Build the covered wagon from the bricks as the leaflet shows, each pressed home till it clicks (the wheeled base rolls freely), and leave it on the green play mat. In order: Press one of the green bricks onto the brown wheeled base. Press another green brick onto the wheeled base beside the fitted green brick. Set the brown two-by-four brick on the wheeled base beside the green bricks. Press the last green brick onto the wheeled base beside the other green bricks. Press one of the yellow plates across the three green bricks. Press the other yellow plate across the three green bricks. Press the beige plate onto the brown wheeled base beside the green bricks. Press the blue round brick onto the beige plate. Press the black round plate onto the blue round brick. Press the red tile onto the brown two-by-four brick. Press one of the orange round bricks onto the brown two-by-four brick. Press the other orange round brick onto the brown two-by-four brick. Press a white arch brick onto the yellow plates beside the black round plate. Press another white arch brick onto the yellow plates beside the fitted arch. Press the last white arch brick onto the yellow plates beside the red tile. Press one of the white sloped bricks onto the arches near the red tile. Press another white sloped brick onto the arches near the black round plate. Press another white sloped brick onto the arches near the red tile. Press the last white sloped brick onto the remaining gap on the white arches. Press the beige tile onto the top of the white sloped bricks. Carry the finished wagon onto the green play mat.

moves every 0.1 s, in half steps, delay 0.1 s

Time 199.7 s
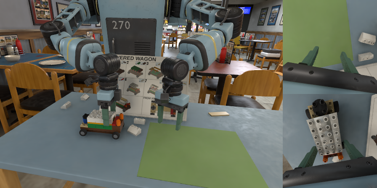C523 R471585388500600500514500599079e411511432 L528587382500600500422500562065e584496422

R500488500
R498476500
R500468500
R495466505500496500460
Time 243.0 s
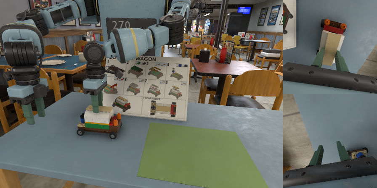C523 R414574367500600499515501599040e386501436 L460577391500600499488499401040e530502420

L498502502500500500500
L500498500
L500488500
L500478500
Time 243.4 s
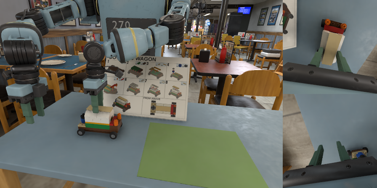C523 R413574367500600499515501599040e386500437 L460577392500600499488499401040e530502420

L500482500
hold
hold
L500502500500500500473
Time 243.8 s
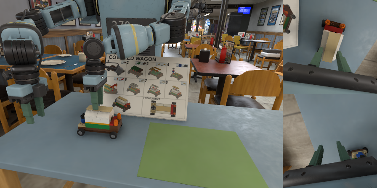C523 R413574367500600499515501599040e386500437 L460574391500600499488499401040e530501419

hold
hold
hold
L500504500
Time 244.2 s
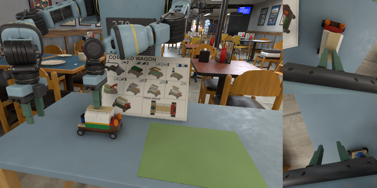C523 R413574367500600499515501599040e386500437 L460574391500600499488499401013e530501419

L500512500
L500520500
L500534500
L502552500
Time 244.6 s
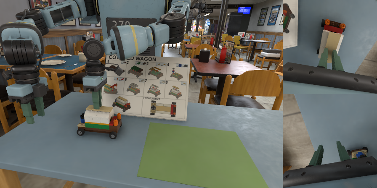C523 R414573367499600499515501599040e386500437 L460575391499600499488499401013e530501419

L506556501
hold
R499504494 L499504494500500500500
L499504494500500500500
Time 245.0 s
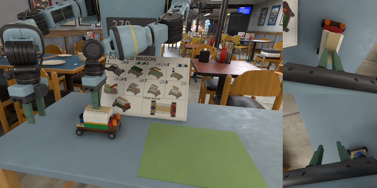C523 R414575368500600500515500599040e386501437 L459575391499600500488500401013e529501420

hold
R500492498
hold
hold
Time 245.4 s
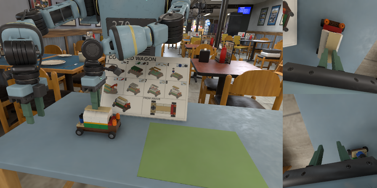C523 R413574367499600499515501599040e386500437 L459575391499600499488499401013e529501420

L505504503
L510500508
L509496506
L505490503500500500527
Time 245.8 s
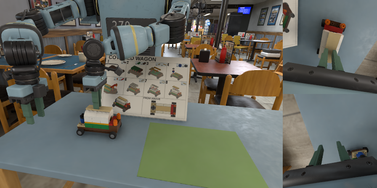C523 R413574367500600499515501599040e386500437 L460574392499600499488499401013e530501419

hold
hold
hold
L498502500
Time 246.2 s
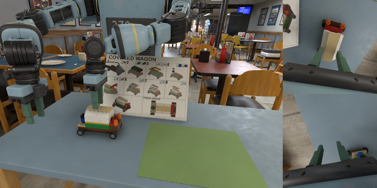C523 R413574367500600499515501599040e386500437 L460573392499600499488499401040e531500419

L495500497502504500500
L493502493502508498500
L495508495
L498514498
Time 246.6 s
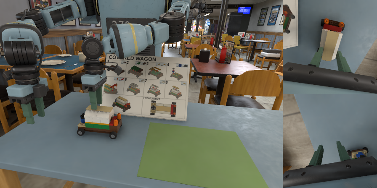C523 R414574367500600499515501599040e386500437 L459573391500600500484500401040e529500419

L500516500500502500500
L500510500
hold
hold
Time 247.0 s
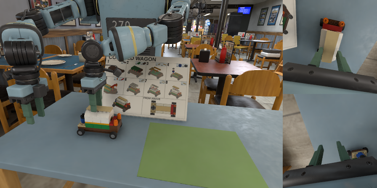C523 R414574367500600499515501599040e386500437 L459576391500600500483500401040e528501420

L502502500500500500460
hold
hold
hold
L500500500
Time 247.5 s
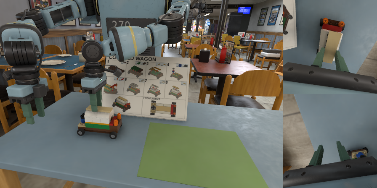C523 R414574367500600499515501599040e386500437 L459576391500600500483499401031e528501420

L500494500
L500486500
hold
hold
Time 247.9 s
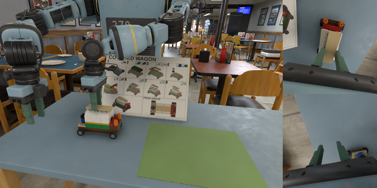C523 R414574367500600499515501599040e386500437 L459574391500600499483499401031e529501420

hold
hold
L503500506500494500500
L508502509500488500500
L507504507
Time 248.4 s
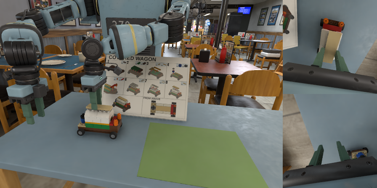C523 R413574367500600499515501599040e386500437 L459574391500600500485500401031e529501419

L503508504
L500510500
L500510500
L500506498
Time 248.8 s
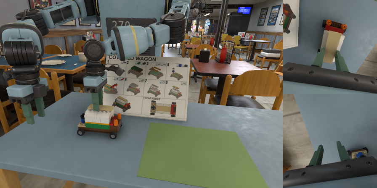C523 R414574367500600499515501599040e386500437 L460575392500600500489500401031e530502419

L499504496
L501504496
L501504496
L502504498
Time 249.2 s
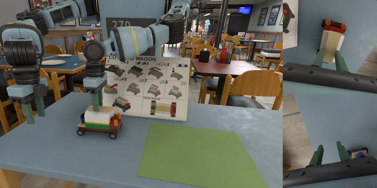C523 R414574367500600499515501599040e386500437 L460576391500600500488500401031e530502420

L500506500
L500512502
L500518502
L502532502
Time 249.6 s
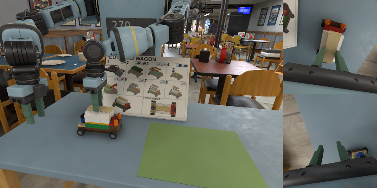C523 R414574367500600499515501599040e386500437 L460576391500600499488499401031e529502420

L504544501
L506544501
L504534501
hold
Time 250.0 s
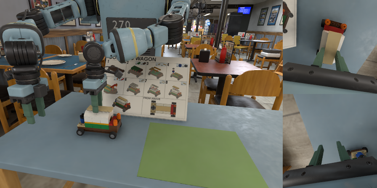C523 R414574367499600499515501599040e386500437 L460577391500600499488499401031e528502420

hold
hold
L506518501
L506504501502498500510
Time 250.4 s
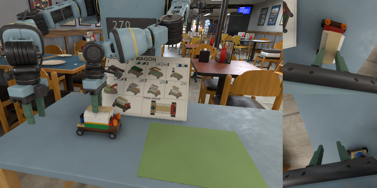C523 R414574367499600499515501599040e386501437 L459577391500600499488499401031e528503420

L504500501500500500509
L501502504500500500500
L500500502
hold
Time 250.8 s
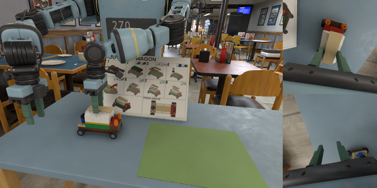C523 R413574367500600499515501599040e386500437 L460577392500600500489500401040e530503420

L500488500
L500480500500500500473
L500482500
hold
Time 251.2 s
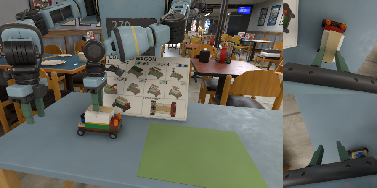C523 R413574367500600499515501599040e386500437 L460575391499600500489500401031e530501419

hold
L500504500
L500512500
L500520500
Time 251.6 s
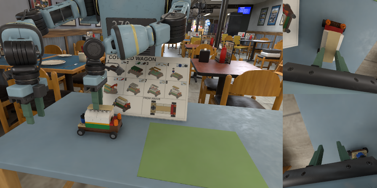C523 R414574367500600499515501599040e386500437 L460575391500600500489500401031e530501419

L500534500
L502546500
L504548499
hold
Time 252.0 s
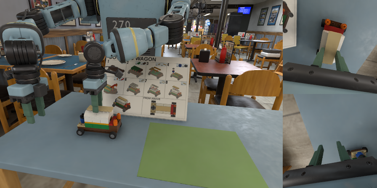C523 R414574368499600499515501599040e386500437 L459577391499600500489500401031e529502420

L506536501
hold
hold
L508546500
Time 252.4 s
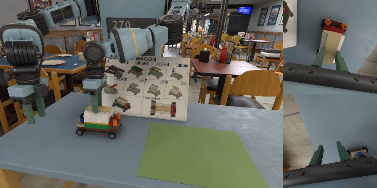C523 R414574368499600499515501599040e386501437 L459577391499600500489500401031e529503420

L508554500
L508556500
R499504494 L499504496500500500500
hold
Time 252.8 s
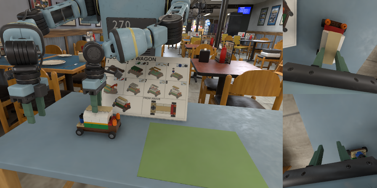C523 R414575368500600499515501599040e386501437 L459577391499600500489500401031e529503420

L497504494
hold
R501502504
hold
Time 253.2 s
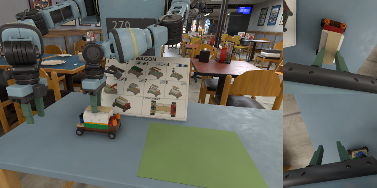C523 R413574367500600499515501599040e386500437 L459577391499600500488500401031e528503420

L502510500
L507536503500500498500
L513558504
L513562504
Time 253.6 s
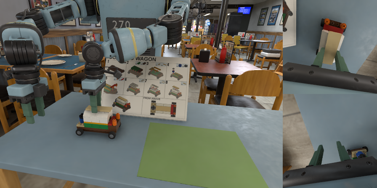C523 R414574368499600499515501599040e386500437 L459577391499600500488499401031e527502421

R499504494 L499504494500500500500
L499504494
hold
hold
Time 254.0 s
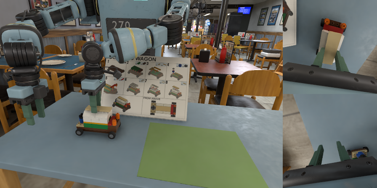C523 R413574367500600499515501599040e386501437 L458577391499600501488501401031e528502420

hold
hold
hold
L506534501
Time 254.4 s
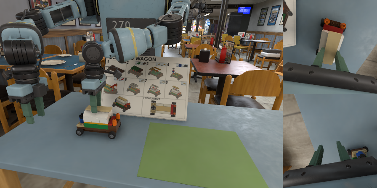C523 R413574367500600499515501599040e386500437 L459577391499600500488500401031e528502420

L513560504498500498500
L515562501
L513564502
R498500492 L499504494502500500500
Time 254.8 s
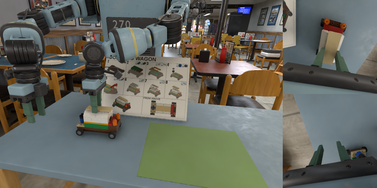C523 R414574368499600499515501599040e386500437 L459577391498600500488499401031e527502421

hold
L497504494498500500500
hold
L501506496
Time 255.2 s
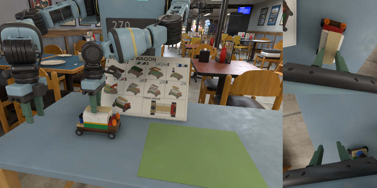C523 R413573367500600499515501599040e385500436 L458577391499600501488501401031e528502420

hold
L504504497
L511502502
R500504500 L513496506
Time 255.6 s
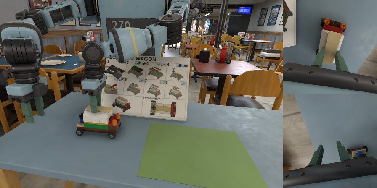C523 R413573367500600499515501599040e386500437 L459577391499600501488500401031e528502420

L507490505
L500490502500500500510
hold
hold
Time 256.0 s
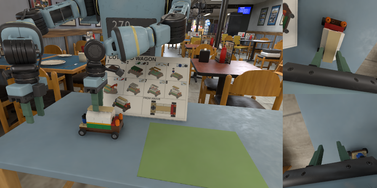C523 R413573367500600499515501599040e386500437 L460575391499600500488499401041e531501419

L500502502
L496502501
L489502496500500498500
L487502494
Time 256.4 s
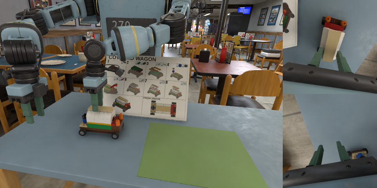C523 R414573367499600499515501599040e386500437 L460575391499600500488499401041e530501419

L491500498498500498500
L498502498
L500504500
L500506500
